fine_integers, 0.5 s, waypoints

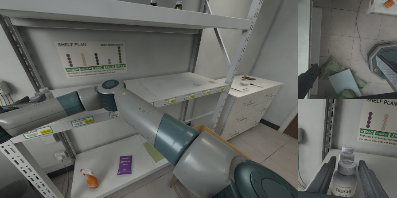R 831 61 866, 96 -26 -7, -26 -97 0, 50. L 503 552 1104, 0 0 -100, 0 -100 0, 128. Base. Head -40 28. Camera 125 -56 1107, 68 -57 -46, -64 -77 0
83113,6118,86561,21597,-2896,20068,5035,50333,55159,110429,31400,10,-27,12800,0,0,0,-6997,4803

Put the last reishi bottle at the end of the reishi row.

79680,6571,88298,22026,-2674,20066,5035,50332,55177,110423,31409,11,-11,12800,-11,-11,1,-6994,4804
